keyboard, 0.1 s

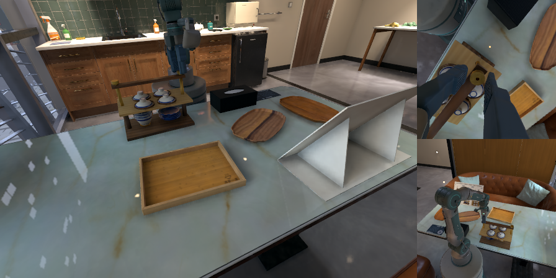R -119 215 837, 7 99 -8, 71 -10 -70, 37. Base. Camera 1187, -2 56 83, 100 3 0

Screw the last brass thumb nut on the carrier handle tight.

> d1 w3 q12
